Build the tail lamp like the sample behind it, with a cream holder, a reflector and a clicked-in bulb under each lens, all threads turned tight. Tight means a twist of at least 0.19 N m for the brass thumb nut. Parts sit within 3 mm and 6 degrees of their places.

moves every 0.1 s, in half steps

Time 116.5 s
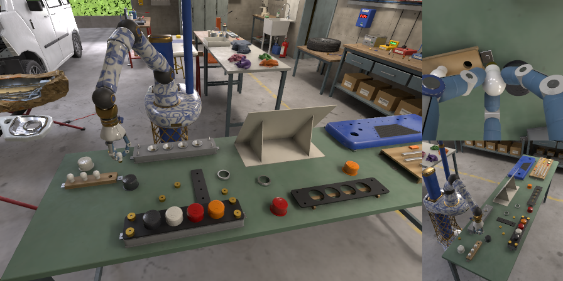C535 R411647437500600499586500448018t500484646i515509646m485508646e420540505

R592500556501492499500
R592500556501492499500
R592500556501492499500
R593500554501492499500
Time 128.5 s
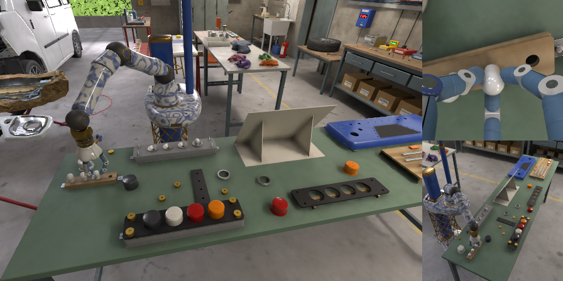C535 R385664426500600500583500445018t500482646i515509646m485508646e406560493

R500482500
R501462501
R511436509
R525422517
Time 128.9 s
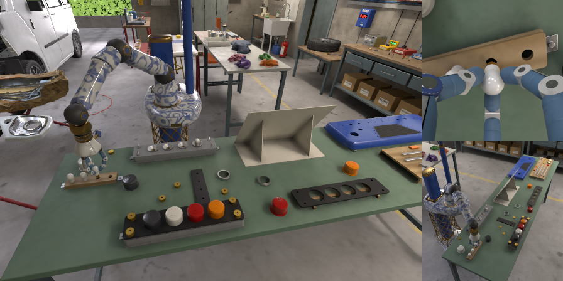C535 R385656426500600500583500445018t500482646i515509646m485508646e408556495

R555436533501496499500t500515493i481488488m518490489
R579462549501492499500t500517492i479487486m521489487
R592484556500490500500t500519490i477485484m523488485
R594494559500490500500i475485483m524487484
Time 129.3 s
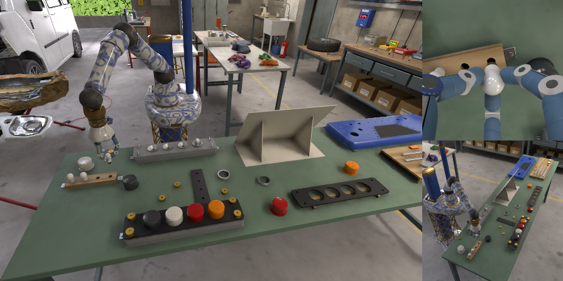C535 R400647435499600499586500449018t500482646i515509646m486508646e415542504

R596500560501490499500t500519490
R596500560501492499500
R596500560501492499500
R596500560501492499500
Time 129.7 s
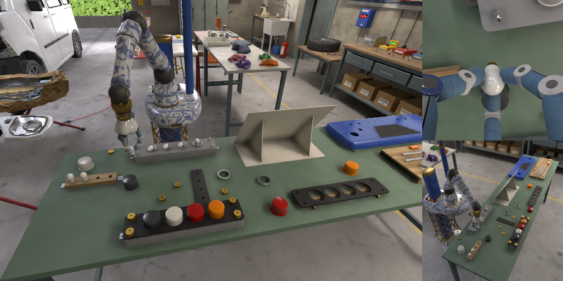C535 R420647448499600499589500455018t500482646i515509646m486508646e424533512

R594500559501492499500
R596500557501490499500
R596500557501490499500
R594500559501492499500
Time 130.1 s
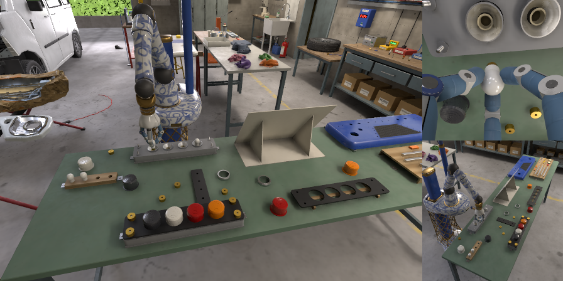C535 R441647460499600499592500461018t500482646i515509646m486508646e433528519

R596498560501492499500
R594498559501492499500
R592500556501490499500
R583502550501492499500
